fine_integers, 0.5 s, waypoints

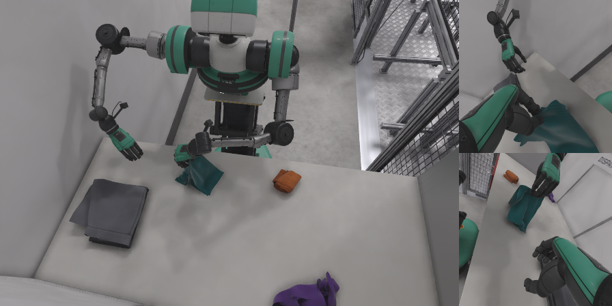R 381 -389 977, 1 1 -100, 53 85 1, 48, tips 15 16 124, 21 78 125, 4 78 125, -12 79 122, -27 81 109. L 403 -119 1011, -1 1 -100, 9 100 1, 0, tips 16 -35 124, 21 -49 125, 7 -50 126, -12 -47 122, -27 -49 110. Base. Camera 855 219 1950, -47 -16 -87, -20 98 -8
38082,-38904,97682,8606,30190,161,4770,1533,1562,12403,2084,7840,12526,400,7824,12517,-1234,7891,12174,-2716,8102,10935,40261,-11916,101061,-1377,-31320,-104,0,1611,-3491,12422,2135,-4911,12528,682,-4951,12618,-1226,-4732,12209,-2719,-4900,10965,0,0,0

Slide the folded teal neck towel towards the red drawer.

38084,-38895,97688,8607,30188,155,4843,1548,1546,12403,2081,7859,12527,397,7818,12521,-1234,7824,12174,-2712,8088,10936,41066,-10786,108672,-524,-31360,-105,0,2040,-7422,10397,1848,-2655,11307,474,-3659,11909,-1219,-4738,12197,-2757,-4939,10963,-1,2,1
